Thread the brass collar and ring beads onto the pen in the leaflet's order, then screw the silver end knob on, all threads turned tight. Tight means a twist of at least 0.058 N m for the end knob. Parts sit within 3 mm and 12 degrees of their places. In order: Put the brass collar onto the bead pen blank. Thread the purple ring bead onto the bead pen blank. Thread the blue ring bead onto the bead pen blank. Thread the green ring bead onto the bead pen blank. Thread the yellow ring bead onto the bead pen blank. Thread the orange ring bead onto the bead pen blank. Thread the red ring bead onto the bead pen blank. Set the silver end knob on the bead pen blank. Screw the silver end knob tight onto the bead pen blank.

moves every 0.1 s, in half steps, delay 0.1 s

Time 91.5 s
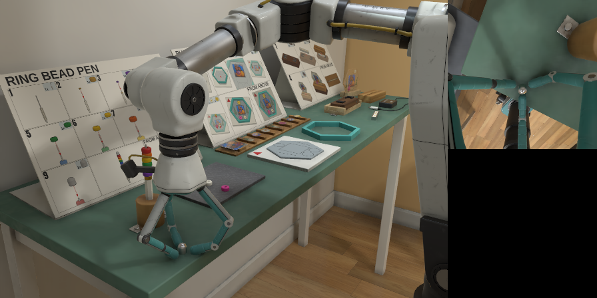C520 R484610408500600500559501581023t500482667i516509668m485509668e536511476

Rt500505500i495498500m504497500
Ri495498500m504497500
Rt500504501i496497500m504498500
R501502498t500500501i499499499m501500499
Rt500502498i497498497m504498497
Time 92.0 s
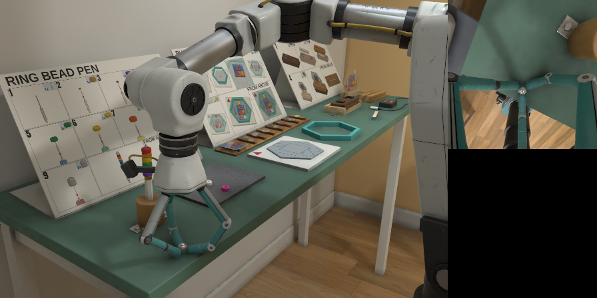C520 R484610408500600500559501581012t500488667i511507668m489506668e536511476

Rt500502498
hold
Ri497498499m503498499
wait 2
R502488501
R502478501501498498500
R498466504500488500500
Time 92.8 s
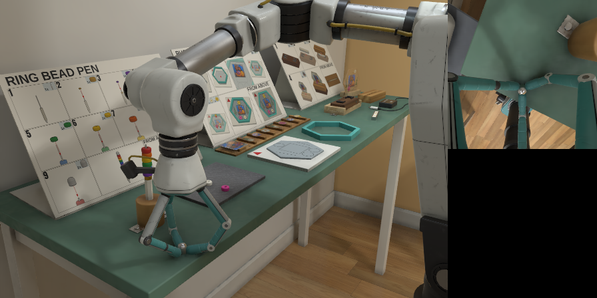C520 R484610408500600500559500581012t500487666i511506667m490506667e536511476

R495460504500476500500
R492456510500464500500
R491452513500456500500
R490450515500452500500
R489448517500450500500
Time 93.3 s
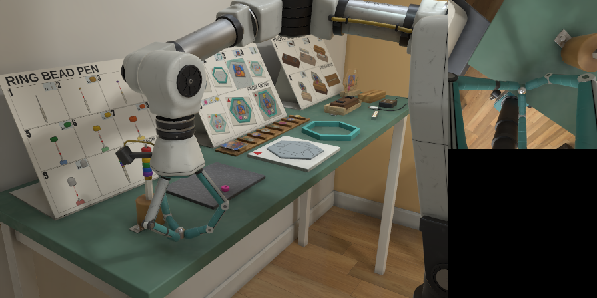C520 R483602410500600500542500591012t500487666i511506667m490506667e538507478

R490448518500450500500
R489446517500448500500
R489446517500448500500
R489446517500448500500
R489446517503450499500
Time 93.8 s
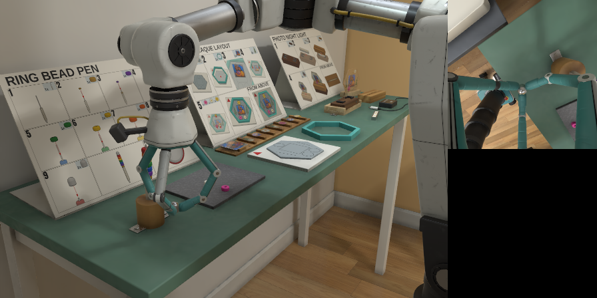C520 R481593414500600499511501599012t500487666i511506667m490506667e539505479

R488444518502450501500
R487442520500450500500
R486440522500450500500
R486442522500450500500
R486444522500448500500
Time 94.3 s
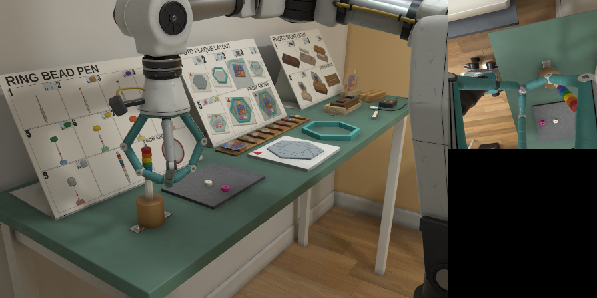C520 R478582418500600500476500597012t500487666i511506667m490506667e541501481

R485448524500448500500
R484452525501448498500
R482456524500450500500
R482462524502450501500
R482466524502450501500
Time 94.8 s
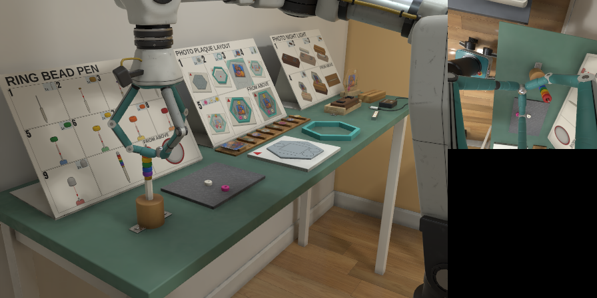C520 R475572423500600499443501582012t500487666i511506667m490506667e542499481

R484470525502450501500i497499498m502497498
R485476524500448500500
R487480520500448500500
R488484518500448500500
R489488517500450500500e498498499
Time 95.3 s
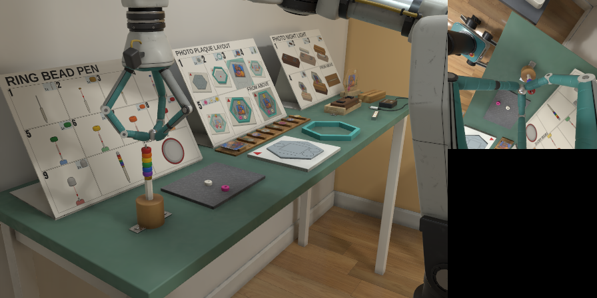C520 R471566428500600500418500557012t500487666i510507667m489505667e543498482

R488490514500450500500
R490492515502450501500
R490494515502450501500
R490496515502450501500
R490496515500452500500
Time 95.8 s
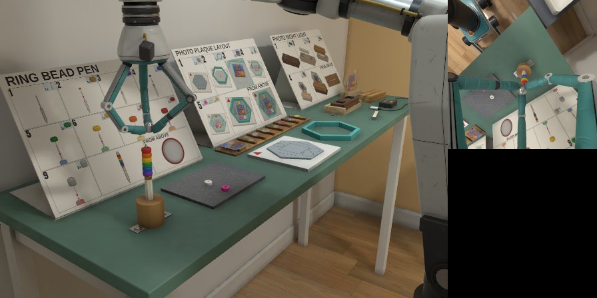C520 R469564432500600500403500525012t500487666i510507667m489505667e543498482

R492498511501458498500
R492498510501468498500
R495498504500478500500i498498500m504499499
hold
hold
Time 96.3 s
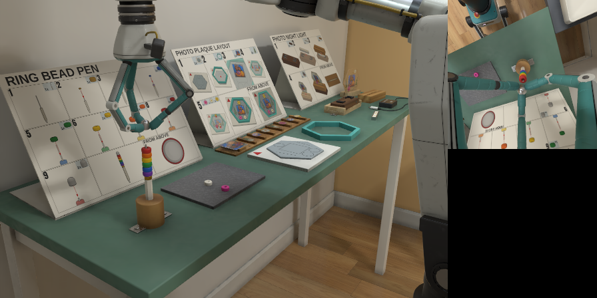C520 R467564434500600500400500498012t500487666i511507667m489505667e542499482

hold
hold
R499508497
R500516496
R501530494
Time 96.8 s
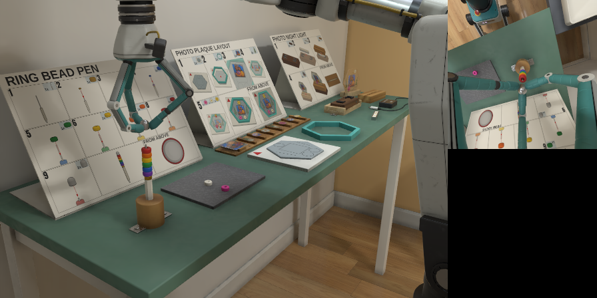C520 R467564435500600500400500496012t500487666i511506668m490506667e542499482

R501536494
R501534494
R500526496
R499518497
R501514498
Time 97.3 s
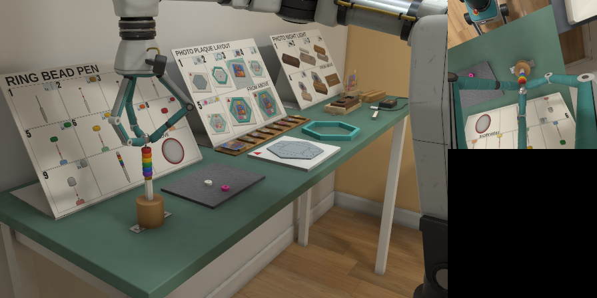C520 R467571434500600500400500496012t500487666i511506668m490506667e542503483

R501508498
hold
hold
R501500498500544500500t500503499i496498497m503497498
R501500498500590500500i495497497m504496497
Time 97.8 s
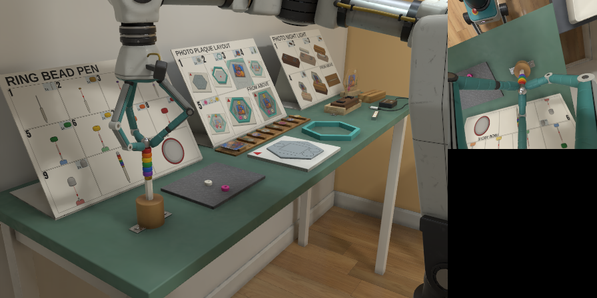C520 R467572434500600500400500496012t500487666i511506668m490506667e542504483

R501500498500624500500t500504498
R499500497500638500500
R499500497500644500500
R500500496500646500500e500486496
R500500496500646500500
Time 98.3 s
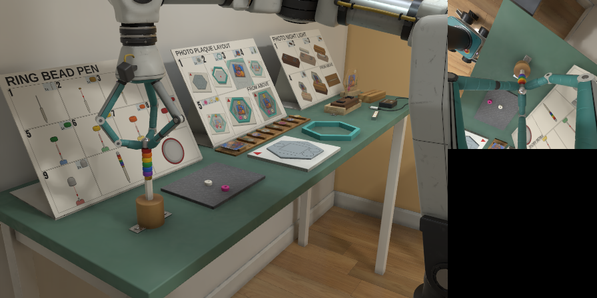C520 R467572434500600500425500566011t500488666i511506667m490505667e542502483

R501500498500646500500
R501500498500646500500
R501500498500646500500
R499500497500648500500
R499500497500648500500
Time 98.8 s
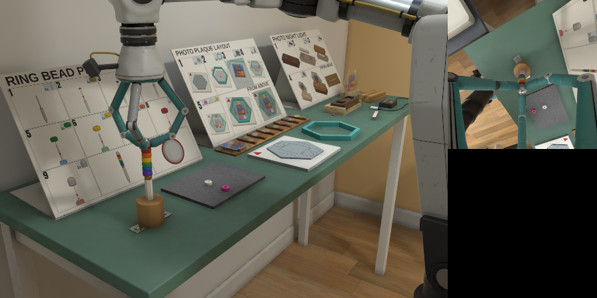C520 R467572434500600500517500599011t500488666i511506667m490505667e543499482

R499500497500646500500
R499500497500646500500e501476489
R499500497500646500500
R501500498500646500500
R501498498500646500500
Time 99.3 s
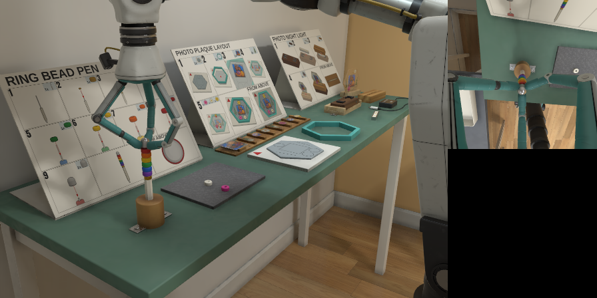C520 R467573434500600500593500538011t500488666i511506667m490505666e543495481

R501498498500646500500
R499500497500648500500
R500500496500648500500
R499500497500646500500
R499498497500646500500e501474485
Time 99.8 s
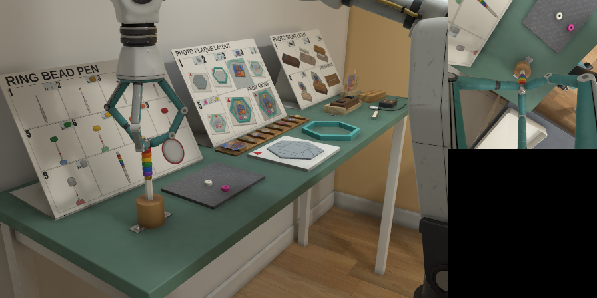C520 R467573434500600500581500441011t500488666i511506667m490505667e544490479

R501500498500646500500
R501498498500646500500
R502500496498646499500
R499498497498646499500
R501500498500646500500
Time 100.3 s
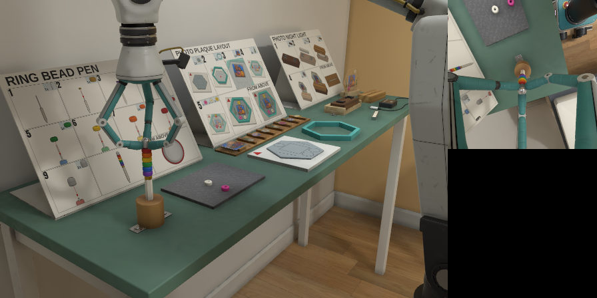C520 R467573434500600500482500402011t500488666i511506667m490505667e545483476

R499500497500640500500
R501498498500602500500
R501500498500558500500
hold
hold
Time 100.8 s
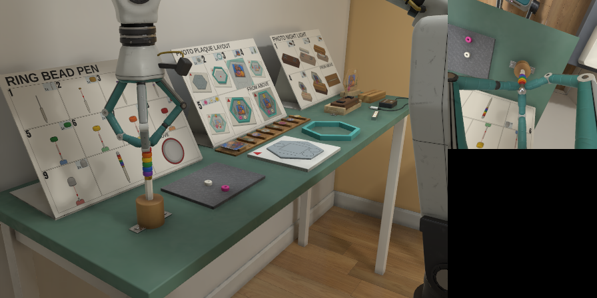C520 R467572434500600500422500438011t500488666i511506667m490505667e545480473

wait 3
Rt500502499i498499499m502498499
Rt500500499i499500500m501500500
Rt500499500i501500500m499500500
Rt500498500i501501500m498501500
Rt500498500i502501500m498501500
Rt500497500i503502500m497501500
Rm497501500
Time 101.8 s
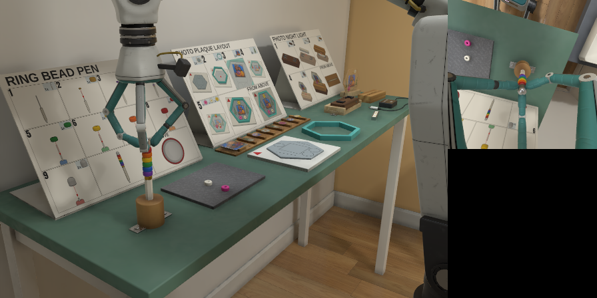C520 R467573434500600500420500440016t500485666i513507667m488507667e545480473

Rt500498501i503501500m497502500
R499496497500476500500i502501500
R499496497500432500500t500499501
R501498498500390500500
R501498498500364500500
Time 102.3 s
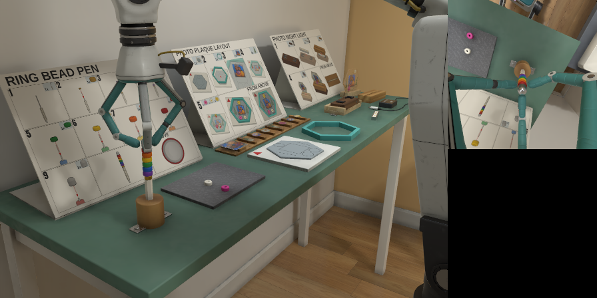C520 R467573434500600500433500425023t500482667i516509667m484509667e545481474

R501498498500354500500t500499500e494528515
R499496497500352500500
R499498497500350500500
R501498498500350500500
R501498498500350500500
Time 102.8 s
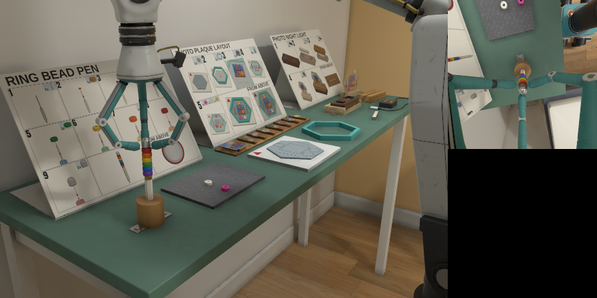C520 R467572434500600499528499404024t500481667i516509667m484509667e544486477

R502498496502350501500
R502498496502350501500
R500498496500350500500
R499498497500350500500
R501498498500350500500
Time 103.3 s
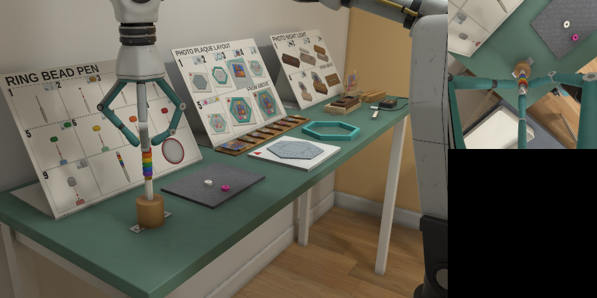C520 R467572434500600500597500475024t500481667i516509667m484509667e543492480

R501498498500350500500
R502498496500350500500
R499498497500350500500e495518504
R499498497500350500500
R501498498500350500500
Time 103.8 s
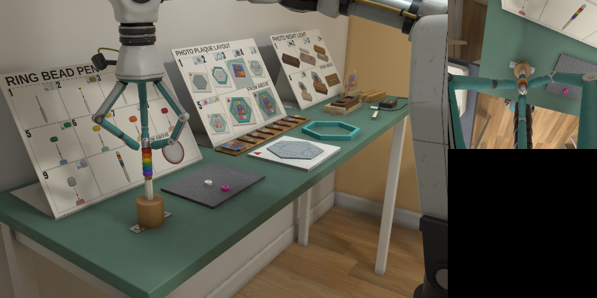C520 R467572434500600500570500571024t500481667i516509667m484509667e543496481

R501498498500350500500
R501498498500350500500
R501498498500350500500
R499496497500350500500
R501496498500350500500
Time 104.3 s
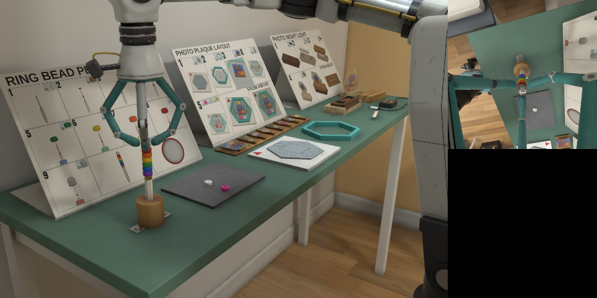C520 R467572434500600500474500597024t500481667i516509667m484509667e542500482

R501498498500350500500
R501498498500350500500
R499498497500348500500e499512502
R500498496500348500500
R502498496500374500500
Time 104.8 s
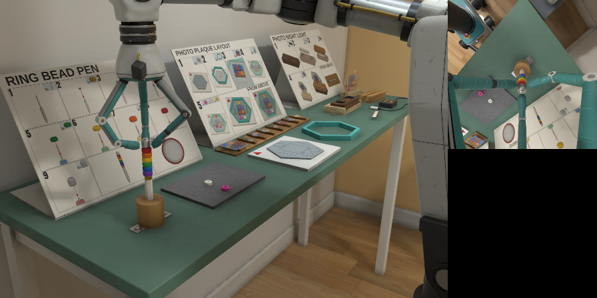C520 R467572434500600500403500526024t500481667i516509667m484509667e542503483

R502498496500420500500
hold
hold
Rt500505500i496498500m504498500
R499498497500498500500
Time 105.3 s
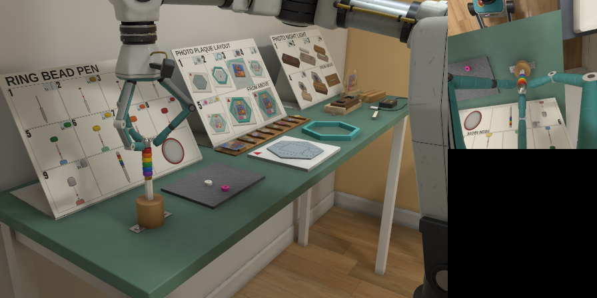C520 R467572434500600500402500481024t500482667i516509667m484509667e542504483

hold
Rt500505500i496498500m504498500
Ri496498500
Rt500500501m500500501
Rt500502498i497498498m503498498
Rt500505496i494496496m507496496
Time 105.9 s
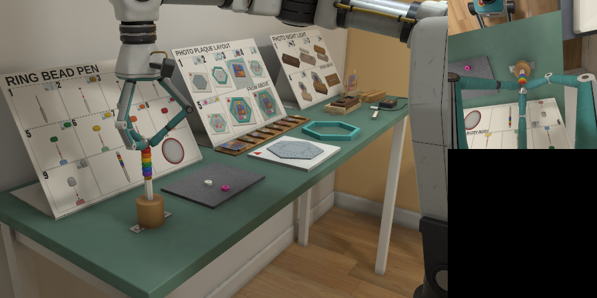C520 R467572434500600499402500480013t500487668i511506668m489507668e542504483

R501500498
hold
R501498498501526498500
R501498498501570498500
R499498497501610498500i494497497
R499498497502634501500
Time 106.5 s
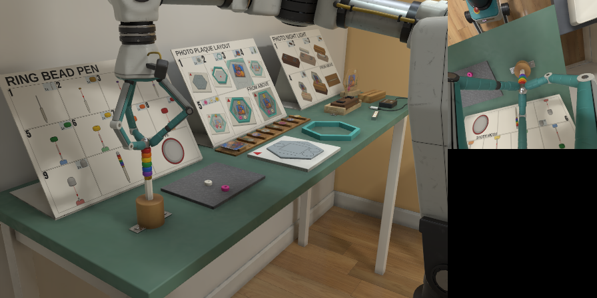C520 R467572434501600500400501501011t500488667i511506667m490506667e542504483

R501498498502644501500t500505497i493497496m507496496
R502498496500648500500t500506497i492497495m508495495e502482496
R501498498500650500500i491496495
R501498498500652500500
R501498498500652500500
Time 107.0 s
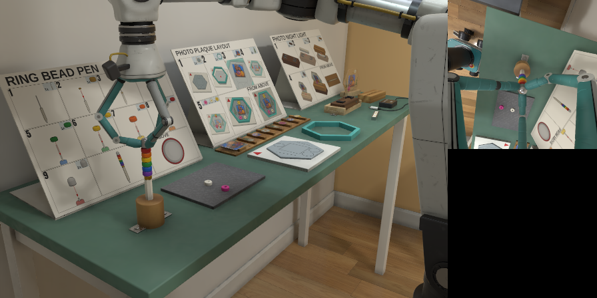C520 R467572434500600500446500584011t500489667i511506667m490506667e542501482

R501498498500650500500
R501498498500650500500
R500498496502650501500
R500498496502650501500
R499498497500650500500
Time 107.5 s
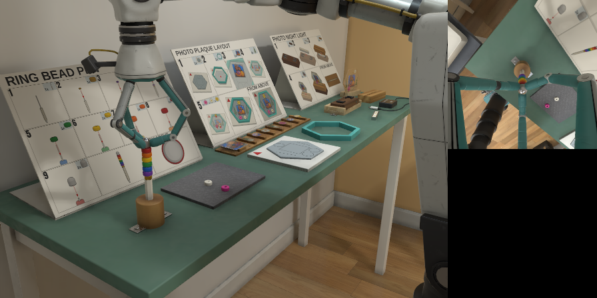C520 R467572434500600500546500589011t500489667i511506667m490506667e543498482

R501498498500650500500e503482495
R501498498500652500500
R501498498500652500500
R502498496500650500500
R501498498500650500500
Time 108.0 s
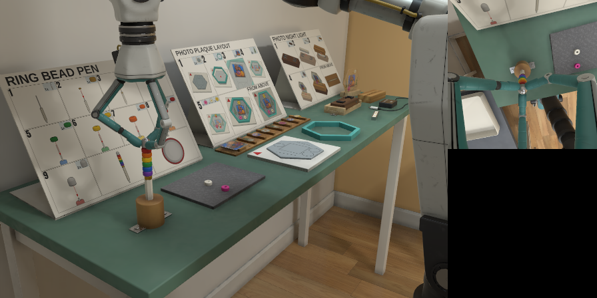C520 R467572434500600500600500504011t500489667i511506667m490506667e543494480

R501498498500650500500e501474487
R499498497500650500500i491497495m509494495
R500498496500650500500
R500498496500650500500
R501498498500650500500
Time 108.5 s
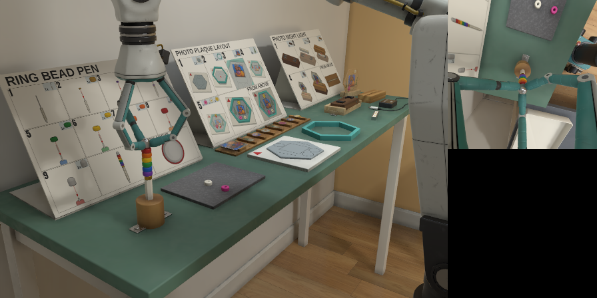C520 R467572434500600500554500416011t500489667i511506667m489506667e544489478

R501498498500650500500
R501498498501650498500
R501498498501652498500
R501498498500652500500
R501498498500626500500
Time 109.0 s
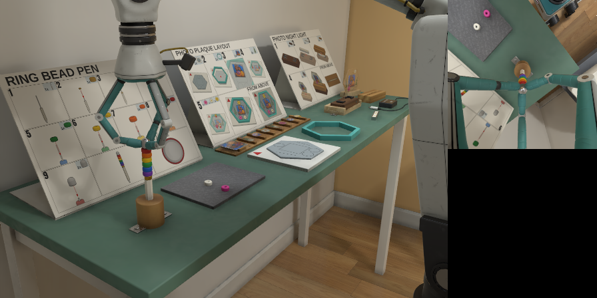C520 R467572434500600500455500411011t500489667i510506667m489505667e545483475

R501498498500580500500
R501498498500540500500
hold
hold
hold
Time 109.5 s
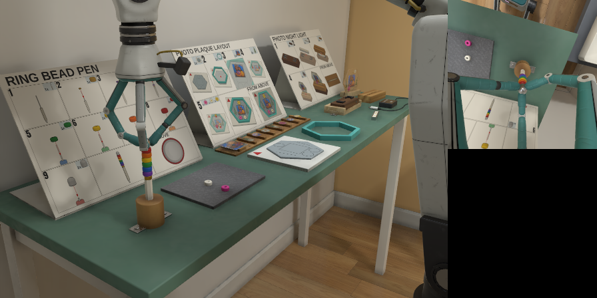C520 R467572434500600500420500441011t500489667i510506667m489505667e545480474

hold
Rt500504498i493496496m507497496
Rt500501499i498499499m503499499
Rt500499500i501500500m499500500
Rt500499500i501501500m499501500
Rt500498500i502501500m498501500
Rt500498500i502501500m498501500
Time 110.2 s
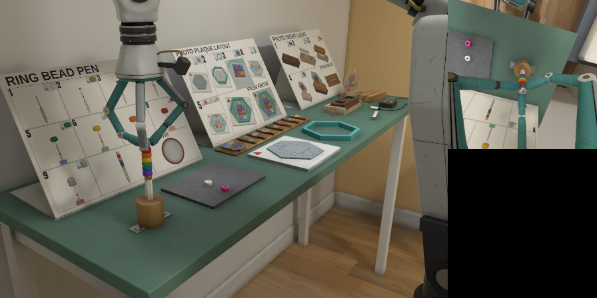C520 R467572434500600500419500441014t500487667i512507667m488506667e545480474

Rt500496500i503502500m496502500
Ri503502500m497502500
Rt500497500m498502500
hold
R499498497500492500500
R499498497500454500500
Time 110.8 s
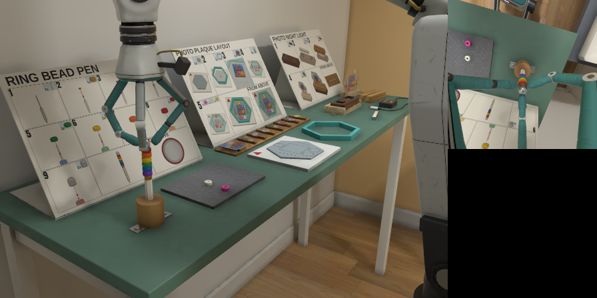C520 R467572434500600500420500441023t500482667i516509667m484509667e545480474

R499498497500408500500
R501498498500374500500
R501498498500358500500e496528516
R501498498500354500500
R501498498502352501500
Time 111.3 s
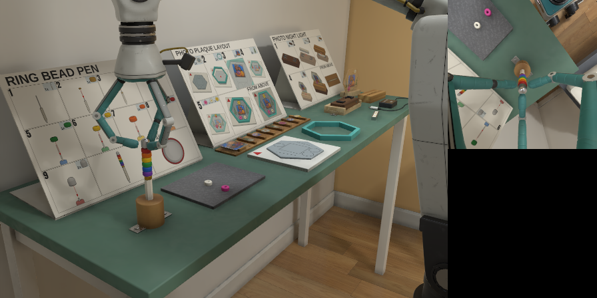C520 R467572434500600499476499403023t500482667i516509667m484509667e545484476

R501498498502350501500
R501498498500350500500
R502498496500350500500
R499498497500350500500
R500498496500350500500
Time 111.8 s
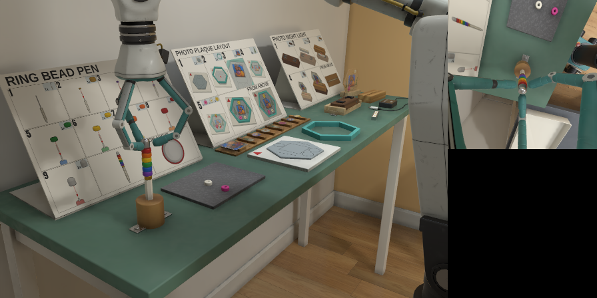C520 R467572434500600499571499430023t500482667i516509667m484509667e544489479

R500498496500350500500
R501500498502350501500
R501500498502350501500
R501498498500350500500e497518505
R501498498500350500500
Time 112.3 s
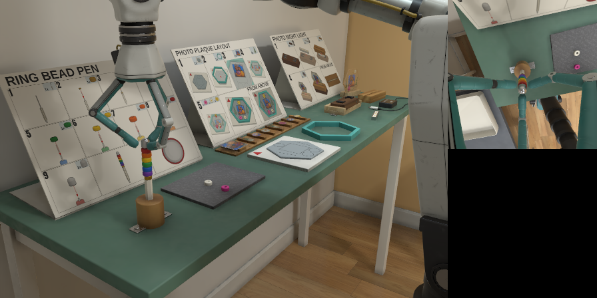C520 R467572434500600500596500527023t500482667i516509667m484509667e543494481

R501498498500350500500
R501500498500350500500
R499498497500348500500
R499498497500348500500
R502498496500350500500
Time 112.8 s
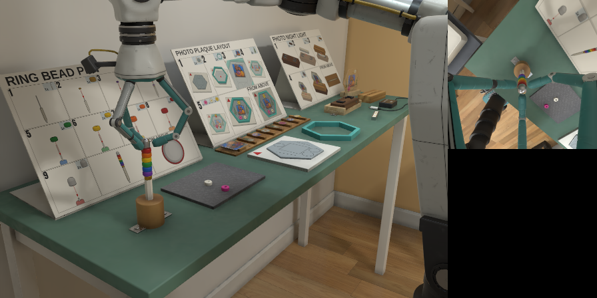C520 R467572434500600500525500597023t500482667i516509667m484509667e543498482

R501498498500350500500
R501498498500350500500
R501498498500350500500
R499500497500350500500
R499498497500350500500
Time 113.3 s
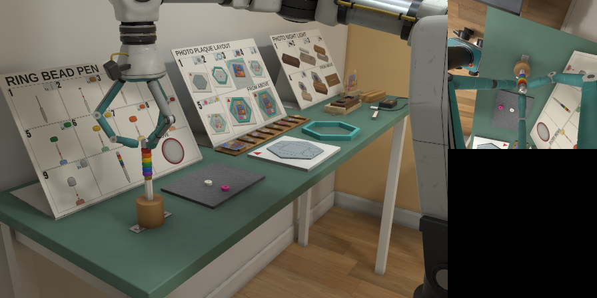C520 R467572434500600500429500571023t500482667i516509667m484509667e542502483

R500498496500350500500e496508498
R502498496500356500500
R501498498500396500500
R501500498500440500500
hold
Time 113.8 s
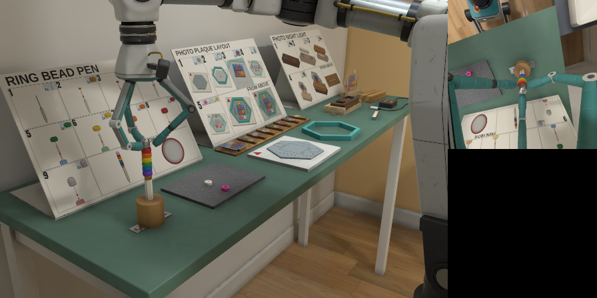C520 R467572434500600499401500486023t500482667i516509667m484509667e542504483

Rt500502500i498499500m502499500
Rt500504500i496497500m504498500
Rm504498500
Rt500504500i496497500m504498500
Rt500504500i496498500m504498500
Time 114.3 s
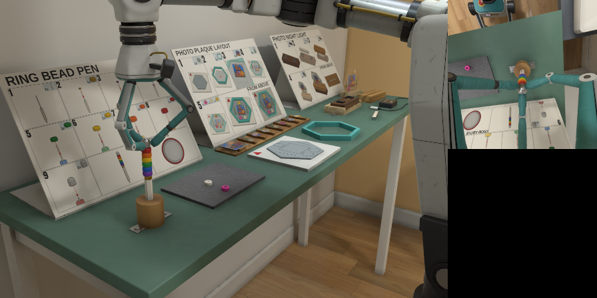C520 R467572434500600499402500480015t500486667i512507667m488507667e542504483

Rt500504500i496498500m504498500
Rt500501499i498499499m502499499
Rt500503497i495497496m505497496
Rt500507495i491495494m509495494
Rm509495494
R502496496500508500500m508495495
R501496498500546500500
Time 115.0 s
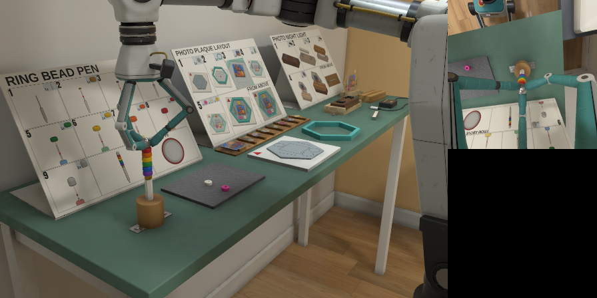C520 R467572434500600499402500480011t500488666i510506667m490506667e542504483

R501496498500592500500i492495495
R501498498501626498500
R501498498501642498500
R500498496501646498500
R502498496502650501500
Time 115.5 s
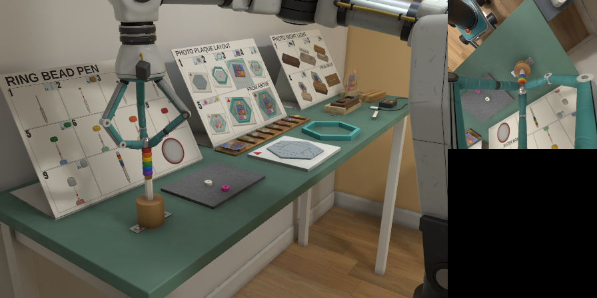C520 R467572434500600500407500538011t500488666i510506667m490506667e542503483

R501498498502650501500
R501498498502650501500
R499498497500650500500e503480495
R499498497500650500500
R499498497500650500500
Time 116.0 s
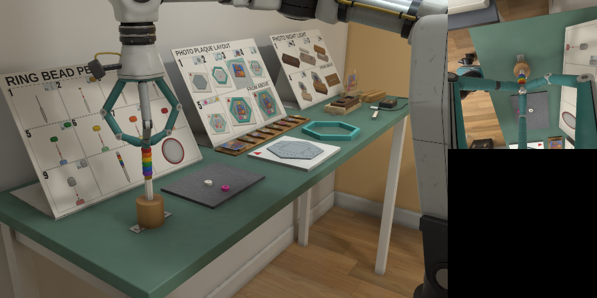C520 R467572434500600500496500600011t500488666i510506667m490506667e542499482

R502498496500650500500
R501498498500650500500
R501498498500652500500
R499498497502652501500
R499498497502650501500
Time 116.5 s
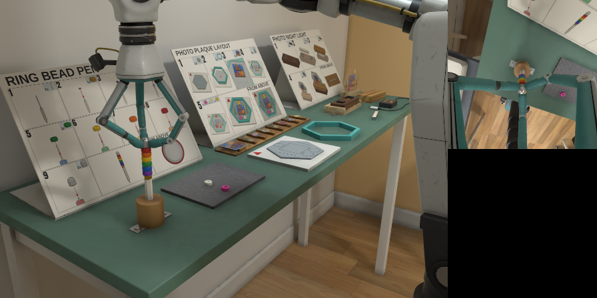C520 R467572434501600500578500562011t500488666i510506667m490506667e543496481

R502498496500650500500
R501498498500650500500e505474491
R501498498500650500500
R499496497500650500500
R499496497500650500500
